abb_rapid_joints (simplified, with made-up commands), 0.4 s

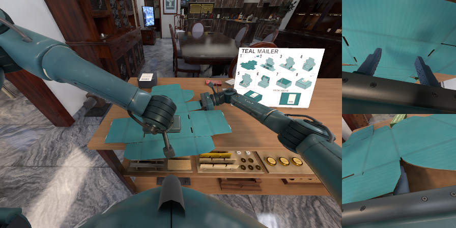R joints 67 30 -73 51 -37 66 -90, 604 -95 841, 5 94 -35, 100 -5 0, 0. L joints 117 15 -114 124 -106 72 -66, 401 30 881, 49 2 -87, -4 100 0, 70. Torso joints 289. Base. Head 0 42. Camera 113 0 1224, 74 0 -67, 0 -100 0
T_ROB_R: MoveAbsJ [67.4,30.3,-73.2,50.9,-36.9,66.4,-90.1], v10, fine, tool0;
T_ROB_R: g_MoveTo 0.0;
T_ROB_L: MoveAbsJ [116.8,15.5,-114.1,124.2,-106.4,72.5,-65.9], v10, fine, tool0;
T_ROB_L: g_MoveTo 69.5;
Set_torso [289.2];
Set_base [0.0,0.0,0.0];
Set_head [0.1,41.9];

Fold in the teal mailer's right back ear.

T_ROB_L: MoveAbsJ [111.0,7.6,-122.2,121.5,-126.3,75.5,-53.0], v150, fine, tool0;
Set_base [0.0,-0.1,0.0];
